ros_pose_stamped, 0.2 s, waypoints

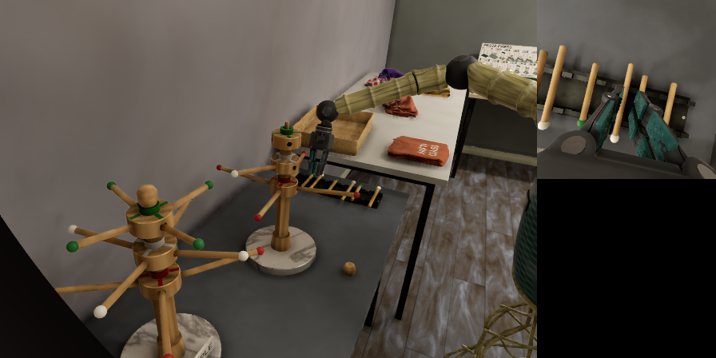R 846 -359 79, -1 31 -95, 100 1 -1, 20. Camera 330 903 756, 44 -76 -47, -86 -51 2
pose: {position: {x: 0.8457, y: -0.3587, z: 0.0793}, orientation: {x: -0.695, y: -0.701, z: -0.110, w: 0.115}}
gripper: {position: 0.0204}

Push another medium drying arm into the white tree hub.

pose: {position: {x: 0.8441, y: -0.3682, z: 0.0687}, orientation: {x: -0.676, y: -0.719, z: -0.107, w: 0.118}}
